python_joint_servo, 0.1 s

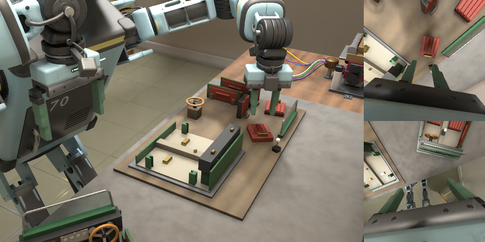R joints 153 45 -89 116 123 -101 74, 389 -188 237, 0 0 -100, 0 -100 0, 110. L joints 144 48 -111 94 -73 87 -6, 539 293 110, 0 0 -100, 75 66 0, 40. Torso joints 379. Base. Camera 925 -559 609, -52 68 -51, 78 62 2
right.servo_j([2.668, 0.789, -1.561, 2.016, 2.139, -1.767, 1.287])
right.gripper.move(0.110)
left.servo_j([2.521, 0.838, -1.931, 1.643, -1.281, 1.527, -0.106])
left.gripper.move(0.040)
torso.move(0.379)
base.move(0.000, 0.000, 0.000)

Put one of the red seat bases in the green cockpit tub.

right.servo_j([2.668, 0.790, -1.561, 2.016, 2.139, -1.767, 1.286])
left.servo_j([2.504, 0.866, -1.941, 1.636, -1.301, 1.514, -0.092])
